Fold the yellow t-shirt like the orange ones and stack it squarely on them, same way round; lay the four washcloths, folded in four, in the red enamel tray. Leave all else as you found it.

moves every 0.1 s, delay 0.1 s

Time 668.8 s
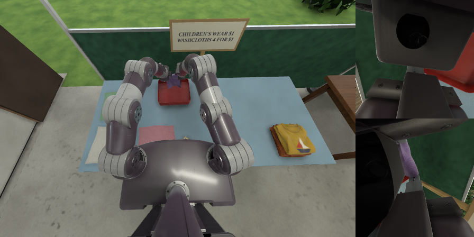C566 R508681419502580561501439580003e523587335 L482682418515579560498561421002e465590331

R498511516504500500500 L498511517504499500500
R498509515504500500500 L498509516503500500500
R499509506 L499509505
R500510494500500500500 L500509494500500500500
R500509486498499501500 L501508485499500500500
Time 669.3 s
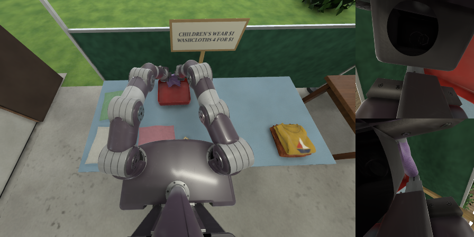C566 R508688425502577564501436577003e523598337 L481688424515576563498564423002e465601334

R500510481 L501510481498500500500
R501510479498500500500 L501510479497500500500
R501512477497500500500 L500511477497500500500
R501511477497500500500 L500511477497500500500
R501512478497500500500 L501512477497500500500
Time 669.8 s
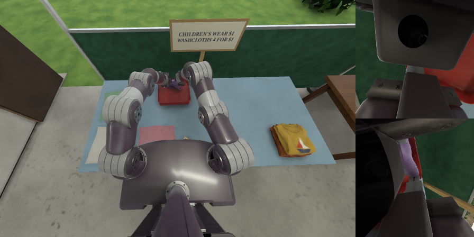C566 R508693415501580560501440580003e522596336 L482694414515579560498560420002e465601329

R501513479497500500500 L501513478497500500500
R501515479497500500500 L501515480497500500500
R501516480497500500500 L500516481497500500500
R501517481497500500500 L500516481497500500500
R501517482497500500500 L501516483497500500500
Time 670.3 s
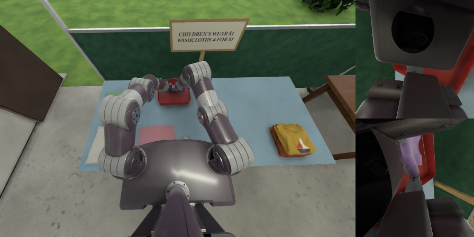C566 R508701405501583556501444583003e521595336 L482701403515582555498556417002e465604324

R501517483497500500500 L501516484497500500500
R501517484496500500500 L500517484497500500500
R501517485496500500500 L500517485496500500500
R501515487497500500500 L500515487496500500500
R501513489497500500500 L500513488497500500500
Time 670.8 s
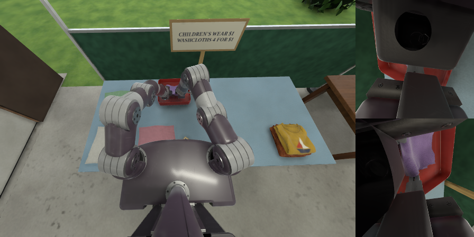C566 R508710397501586551501449586003e520599336 L482710396515585550498551414002e466608322

R500512490497500500500 L500512489498500500500
R500510491498500500500 L501510492498500500500
R501506494 L500506495
R501502498499500500500 L500502497
R500500499
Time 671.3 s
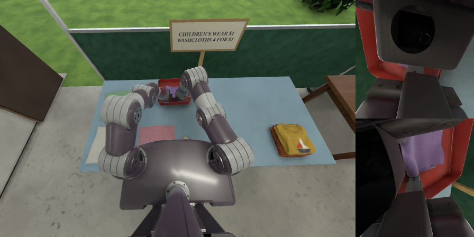C566 R509715393501588547501453588003e519602336 L482715392515587547498547412002e466611321

hold
R500500500500500500513 L500500500500500500513
R500499504 L500499504
R500497507501500500515 L500498507500500500525
R500495507 L500496506
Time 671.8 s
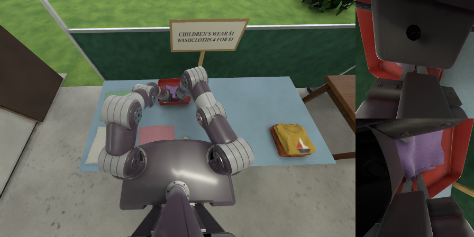C566 R509715394501588547501453588029e519602336 L483715393515587547498547412028e466611322

R501494503500500500504 L500494503500500500504
R500490498 L499489498
R500485493500500500504 L498485494500500500504
R500480489 L497481489
R500477484499500501500 L496477486499499500500
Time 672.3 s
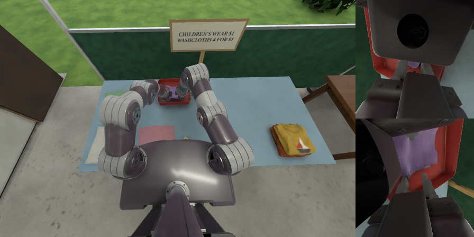C566 R509709394501588547501453588038e519598336 L482709393515587547498547412038e466607322

R500474478496498502500 L492473480496497502500
R500472473492496504504 L489471475493495503504
R501476470491496505500 L487474471491495504500
R500481470491496505500 L485480469491495504500
R500488474493497504500 L486486473493496504500
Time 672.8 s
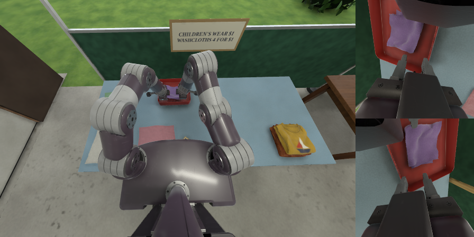C566 R508696382494592538499462592042e522581332 L477696381508592539502539408042e466586323

R501495484496498502500 L492493485496497502500
L497500494498499501500
R501501498
hold
hold
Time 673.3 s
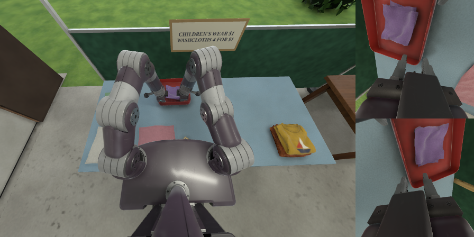C566 R508693377491594533498467594042e523576330 L474693376505594534504534406042e466577326

hold
hold
R500500499500500500500
B492501500
B477502500
B462503501
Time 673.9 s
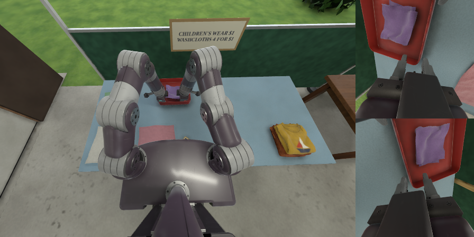C566 R508694376491594532498468595042e523576329 L474694375505594534504533406042e466577326

B451503501
B448504501
B452504501
B463503501
B479501500
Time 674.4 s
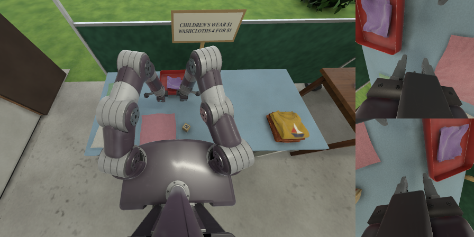C565 R508693377491594533498467594042e524576333 L474693376505594534504534406042e466577330

hold
hold
hold
hold
L500498497
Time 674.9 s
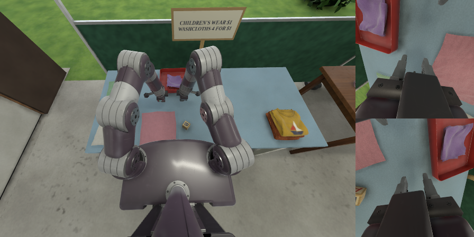C566 R508694377491594532498467594042e524576329 L474693376505594534504534406042e466577326

hold
hold
hold
hold
L484500486497500501500
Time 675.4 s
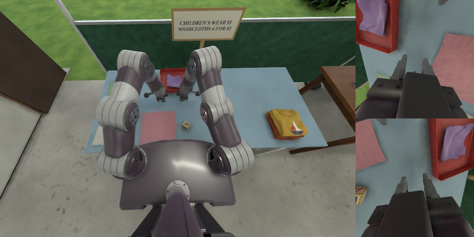C566 R508693377491594533498467594042e524576330 L474693376505594534504534406042e466576326

L468502474495500502500
L463503468494500502500
L464505465493500502500
L466507464493499502500
L469508464493499502500
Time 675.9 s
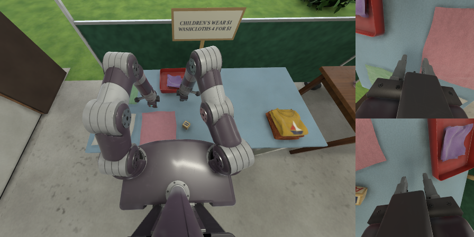C566 R508693377491594533498467594042e524576330 L459694362502597525503525403042e458574322

L472508462493500502500
L474509462493500502500
L476511461493500502500
L479513460493500501500
L481515459493500500500
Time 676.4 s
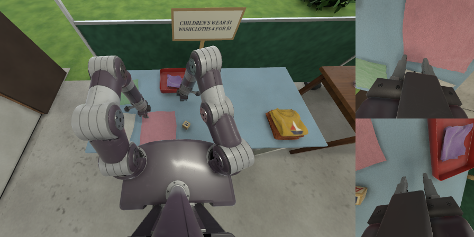C566 R508693377491594533498467594042e524576330 L445699343499599513503513401042e448575318

L482517459493500500500
L485520458493500500500
L488520460494500500500
L493513473496500500500
hold
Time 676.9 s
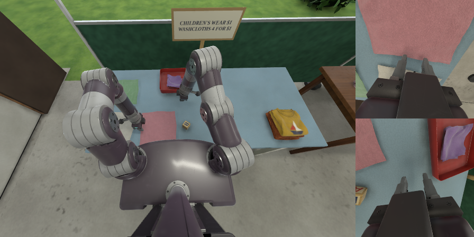C566 R508693377491594533498467594042e524576330 L437708323500600501503501400042e440581313

hold
hold
hold
hold
L501500499
hold
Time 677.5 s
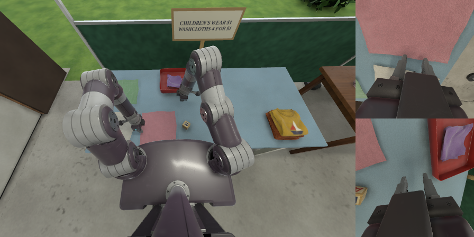C566 R508693377491594533498467594042e524576330 L437709322500600500503500400042e439582313

hold
L500500499
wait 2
R500500499
R498500498
R496500497
R494500495
R492501493499500499500
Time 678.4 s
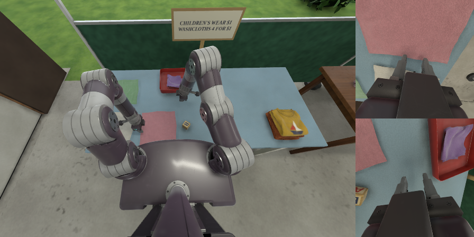C566 R507693376491594533498467594042e523576330 L437709322500600500503500400042e439582313

R491502491499501499500
R490502489498501498500
R490503485498501498500
R490503482497501497500
R491505478496501497500
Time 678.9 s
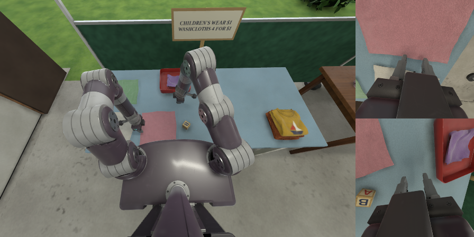C566 R503694371493595531498469595042e518576328 L437709322500600500503500400042e439582313

R491506474495500497500e489502490
R492508470494500497500
R493508466493501497500
R494508464493501498500
R495510462492500498500
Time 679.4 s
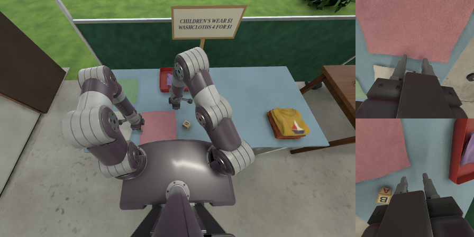C566 R498695358499597523498477597042e511573323 L437706322500600500503500400042e439580313

R496510461492500498500
R496509461492500499500
R497509462493500500500
R497508465493499501500
R498508468494499501500
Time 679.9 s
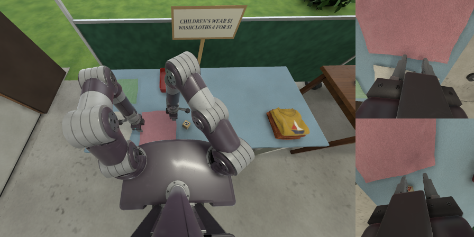C566 R495699338502600510498490600042e504574319 L437706322500600500503500400042e439580313

R498507473494500501500e493503496
R499505478495500501500e495502497
R500504483
R501503488498500501500e528513463
Re530512464
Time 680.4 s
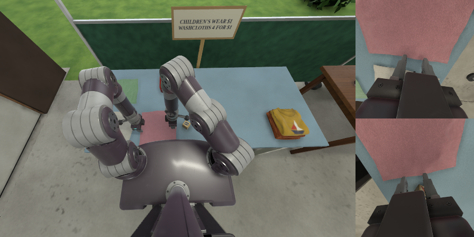C566 R494703325501600501497499600042e500576317 L437707322500600500503500400042e439580313

hold
hold
hold
R502503494 L501502499
R502509498 L500506500
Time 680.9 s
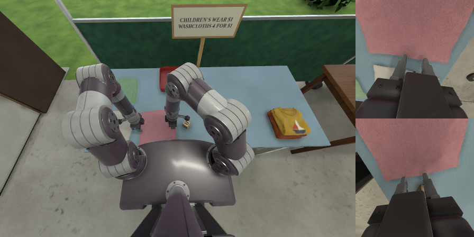C565 R494700325499600501497499600042e506576310 L437704322500600500503500400042e439578313

R502516497499500500500 L501510501
R503519496499500500500 L502512500
R503519496 L502512500
R503519497 L501512500
R502517498 L501511501
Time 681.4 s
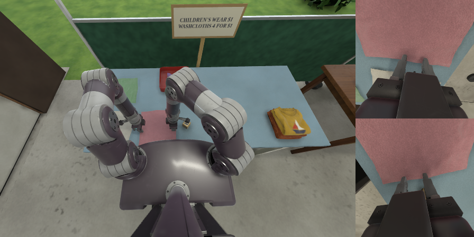C566 R495708323500600499497501600042e505582312 L437709322500600500503500400042e440583313

R502511498499500500500
L501502499
R501500499
hold
hold
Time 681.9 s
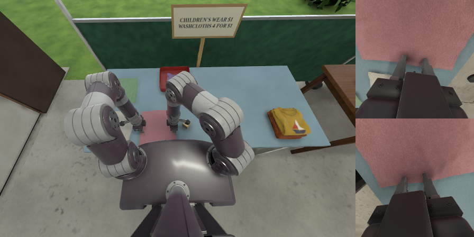C566 R495712323500600498497502600042e504587313 L438712322500600500503500400042e440586313

hold
L500500500
L500500501
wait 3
R500501502501500500500 L501502499
R499503505 L501504499
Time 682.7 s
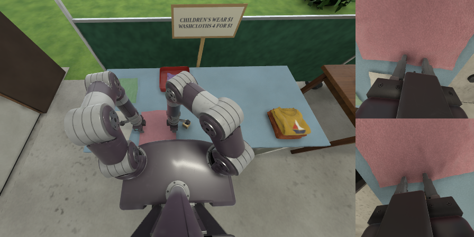C566 R495712322500600498497502600042e505587313 L437712323500600500503500400042e440586314

R499504505501500500500 L500505499
R500505503 L500505499
R500506500 L500506499
R500507500 L500505500
L500506500
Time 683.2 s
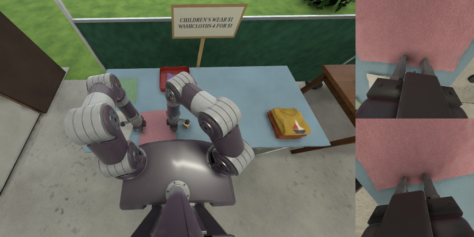C566 R495714324500600500497500600042e504589314 L437714322500600500503500400042e440588314

hold
hold
hold
R500506500501500500493 L501506500500500500495
hold
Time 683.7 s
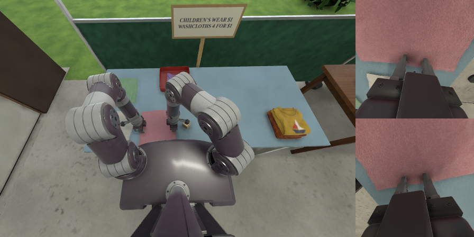C565 R495714325500600499497501600042e504589315 L437714323500600500503500400042e440588315

hold
hold
R500506500500500501497 L500506501500500499495
hold
R500506500501500500495 L500506501500500499496
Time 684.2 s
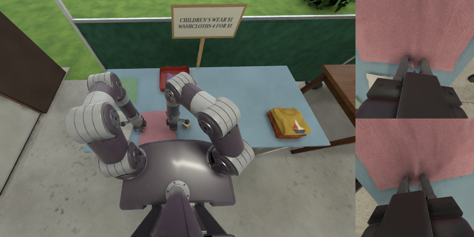C565 R495714325500600500497500600033e504589315 L437714323500600500503500400033e440588315

hold
R500506500500500500496 L500506501500500500495
hold
R500506501501500501495 L500506501500500500496
hold
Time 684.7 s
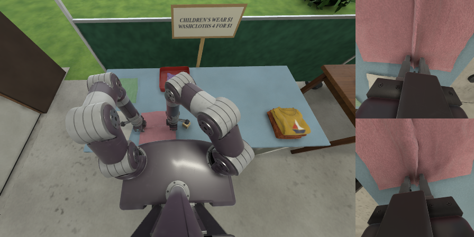C565 R495714325501600500497500600025e503589315 L437714323499600500503500400025e440588315

R501506500500500500496 L500506501500500499494
hold
R500506500500500500495 L500506501500500500497
hold
R500506500500500501494 L501506501500500500493
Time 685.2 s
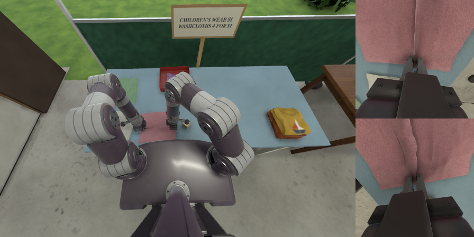C565 R495714325500600500497500600013e503589315 L437714323500600500503500400014e440588315

R500506500500500501494 L501506501500500499493
hold
hold
hold
hold
hold
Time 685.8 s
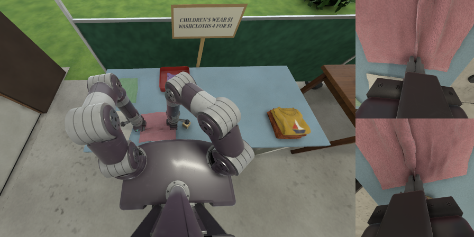C565 R495714325500600500497500600005e504589315 L438714323500600501503501400006e440588314

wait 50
R501500500 L501500501
R501494500 L501493501
R500487501501500500495 L500486502500500500495
R500481500 L500481501
R500478500 L501479501
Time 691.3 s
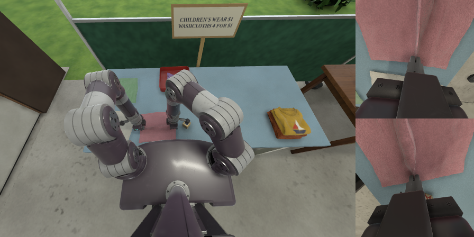C566 R495710325500600500497500600002e505586313 L438710323500600500503500400002e440584314

R501477501 L501477502
R501474503 L500473503
R501470504 L500470504
R500469504 L500469504
R500470504 L500471504
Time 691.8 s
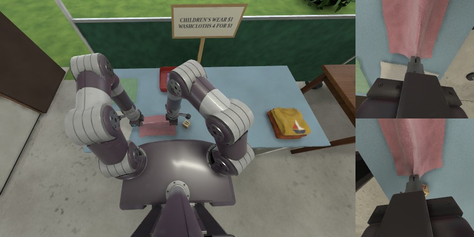C566 R495696326500600501497499600002e508573310 L438695324500600501503501400002e440571315

R500474504 L500474504
R501477504 L500478504
R500479504 L501479504
R500479504 L501480503
R501486502 L500486502
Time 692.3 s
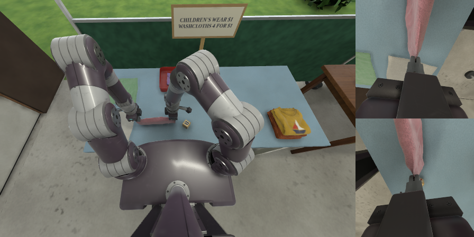C566 R495682329500600500497500600002e513563305 L438682327500600500503500400002e441557313

R500494501 L499494501
hold
R500501500
hold
L501500499
